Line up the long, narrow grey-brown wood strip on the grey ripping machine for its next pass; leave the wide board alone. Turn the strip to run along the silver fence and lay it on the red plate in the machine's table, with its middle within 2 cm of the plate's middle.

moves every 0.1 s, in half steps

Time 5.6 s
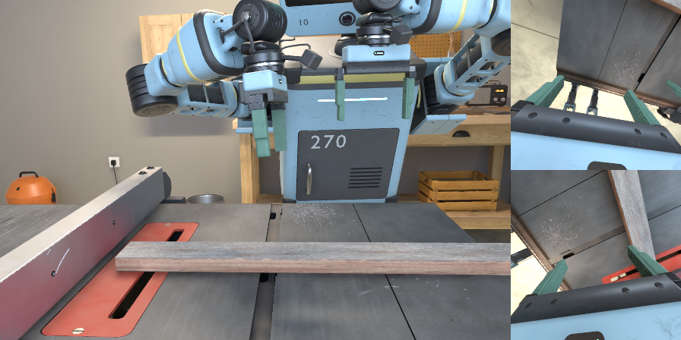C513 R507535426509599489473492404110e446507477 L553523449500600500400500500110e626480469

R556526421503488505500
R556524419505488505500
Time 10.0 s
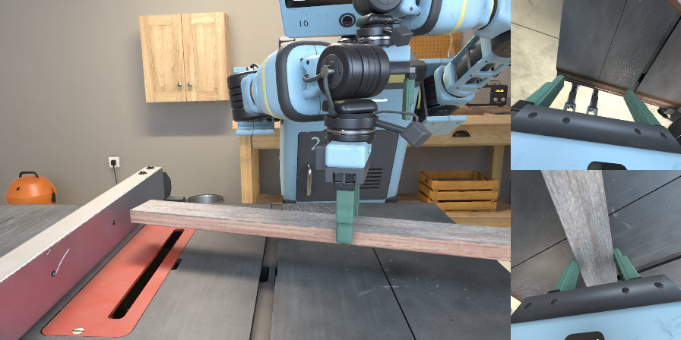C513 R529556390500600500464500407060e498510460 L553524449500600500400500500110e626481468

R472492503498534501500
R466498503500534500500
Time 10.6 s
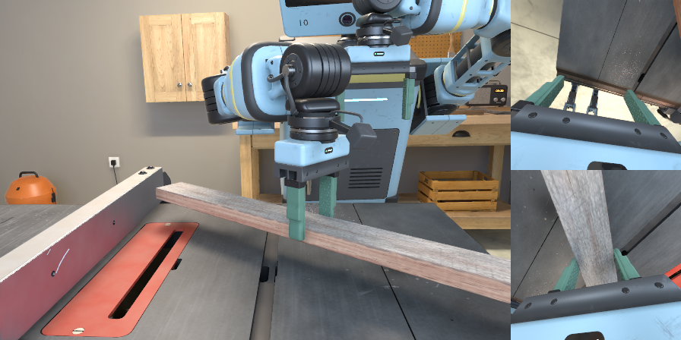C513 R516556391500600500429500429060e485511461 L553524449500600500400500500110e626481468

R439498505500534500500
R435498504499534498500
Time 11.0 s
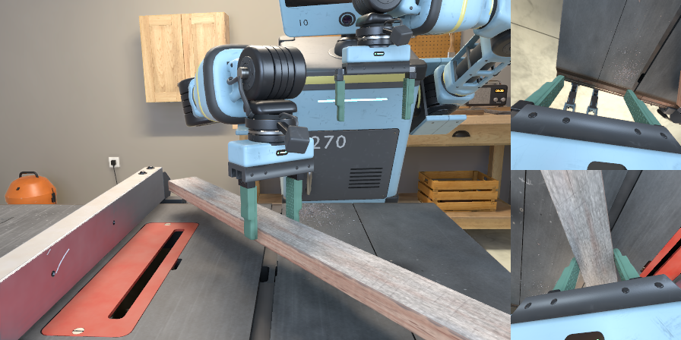C513 R502556392500600500413500451060e474512463 L553524449500600500400500500110e626481468

R423496506500534500500e451498517
R417498507500534500500e449502517
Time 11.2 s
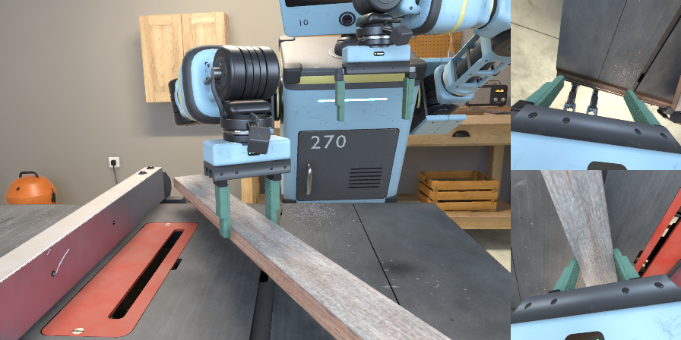C513 R493556393500600500407500463060e468512464 L553523449500600500400500500110e626481468

R413500506500534500500e451502519
R411504507500534500500e452504523
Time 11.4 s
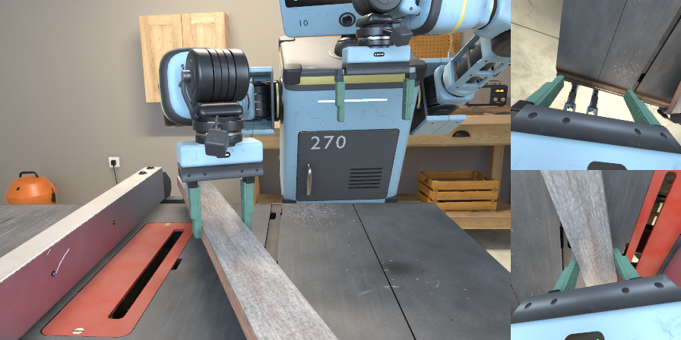C513 R483557393500600500403500475060e463513466 L553524449500600500400500500110e626481468

R409506507500532500500e457504519
R407512510500530500500e459506517
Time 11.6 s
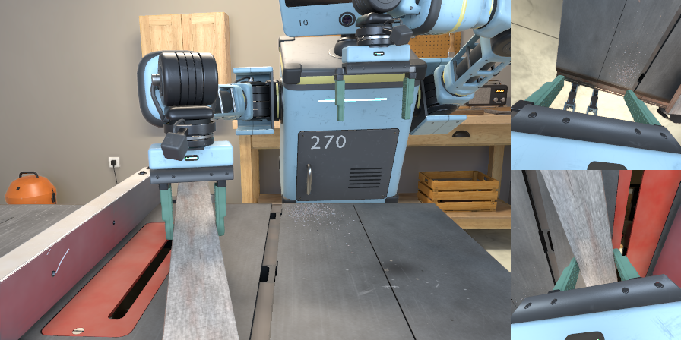C513 R473558394500600500401500487060e458513468 L553524449500600500400500500110e626481468

R409512507500530500500e464506520
R421510506500526500500e473504517
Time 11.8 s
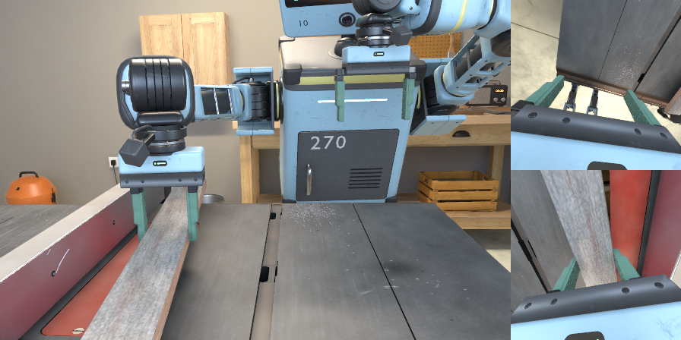C513 R464560395500600500400500499060e454514471 L553524449500600500400500500110e626481468

R436508506500520500500e482502509
R458506505501512502500e489502507
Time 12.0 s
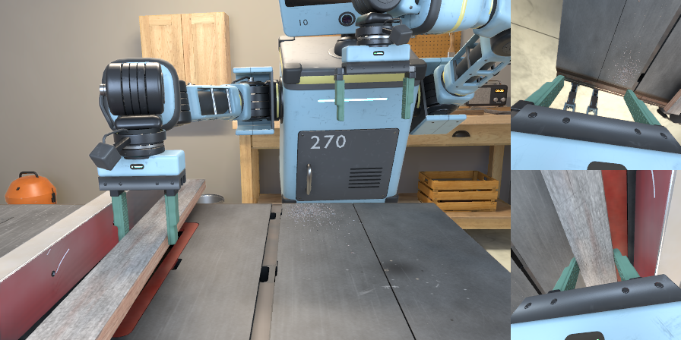C513 R457561396500600500400500505060e452514472 L553523449500600500400500500110e626480469

R478504502501508502500e497502503
R492498500e498498501
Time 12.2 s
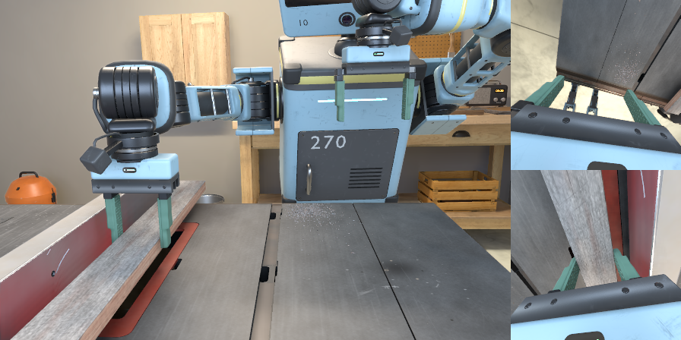C513 R455561396500600500400500508060e451515472 L553524449500600500400500500110e626481468

hold
hold
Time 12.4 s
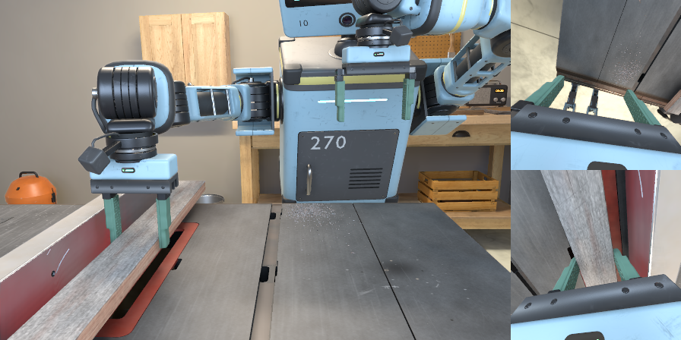C513 R455561396500600500400500508060e451514472 L553524449500600500400500500110e626481468

hold
hold
hold
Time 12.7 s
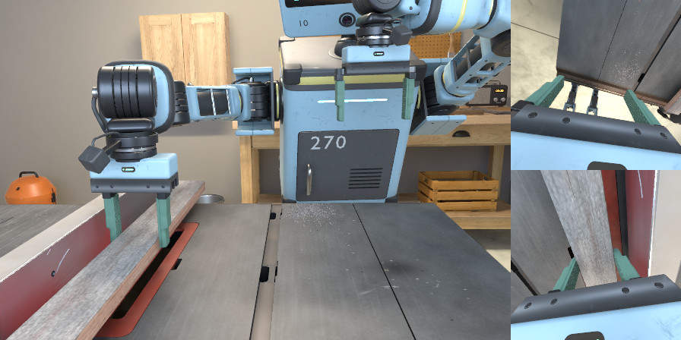C513 R455561396500600500400500508060e451514472 L553524449500600500400500500110e626481468

R500508500
R499518498
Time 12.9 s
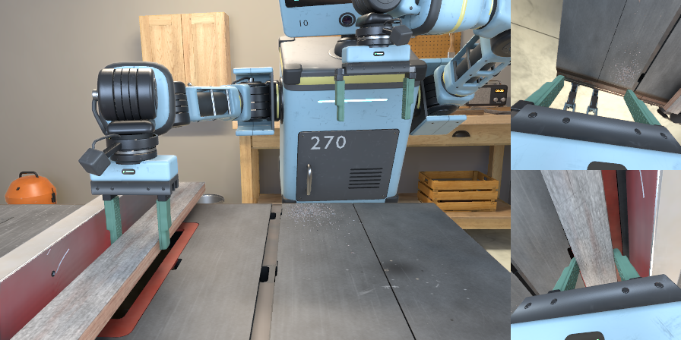C513 R455563396500600500400500508060e451515472 L553524449500600500400500500110e626481468

R499522498500502500500
R499518498
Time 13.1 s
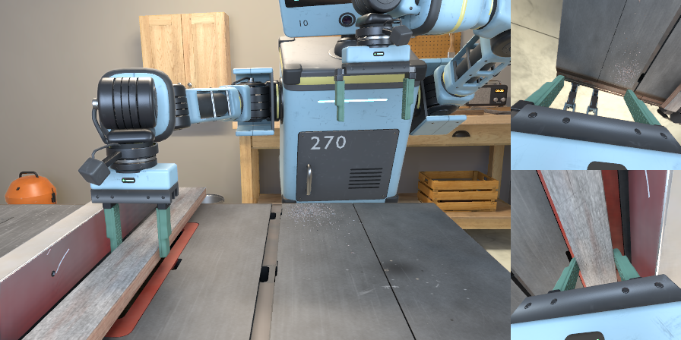C513 R455565395500600500400500508060e451516472 L552524449500600500400500500110e626481468

R500514500
R500510500
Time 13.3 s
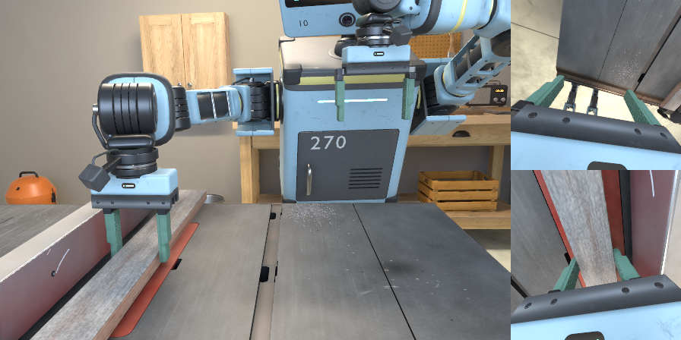C513 R455567395500600500400500509060e451517472 L553524449500600500400500500110e626481468

hold
hold
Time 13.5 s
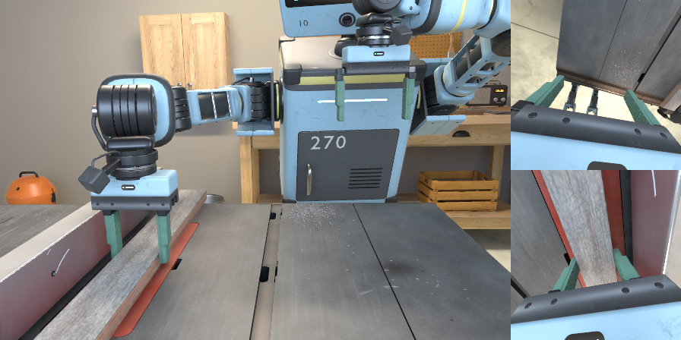C513 R455567395500600501400500509060e452517472 L553524449500600500400500500110e626481468

R499504498498500501515
R499502498
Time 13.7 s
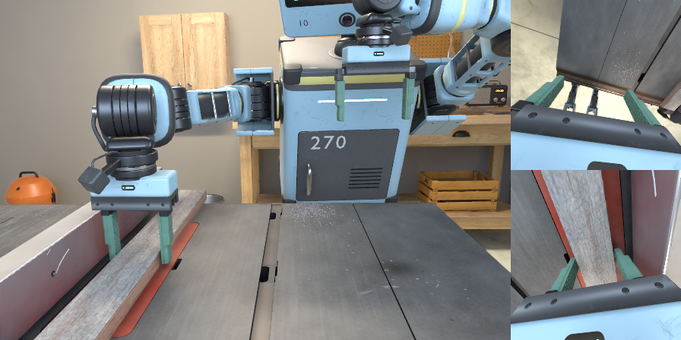C513 R455568395500600500400500509073e452517472 L553524449500600500400500500110e626481468

hold
R500498500
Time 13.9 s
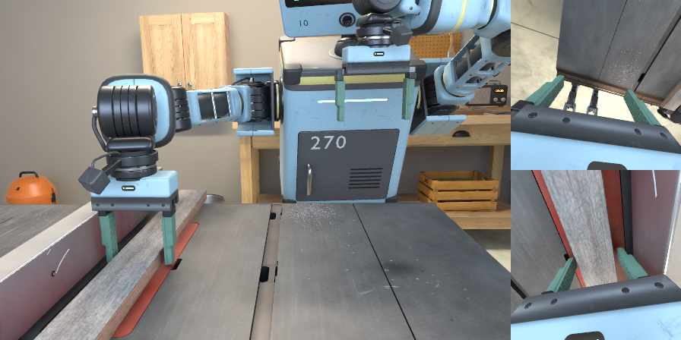C513 R455567395500600500400500509075e452517472 L553524449500600500400500500110e626481468

hold
hold
R500498500
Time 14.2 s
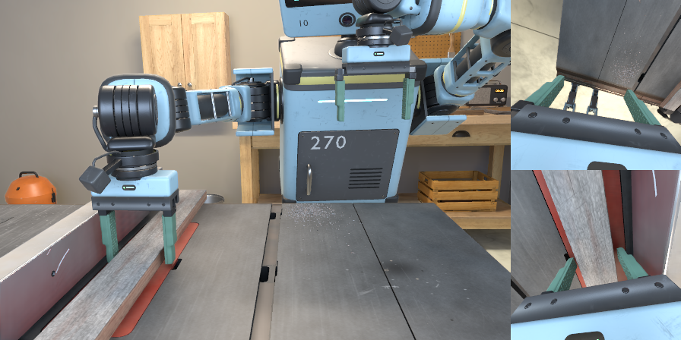C513 R455567395500600500400500508075e451517472 L553524449500600500400500500110e626481468

R500490500
R500476500
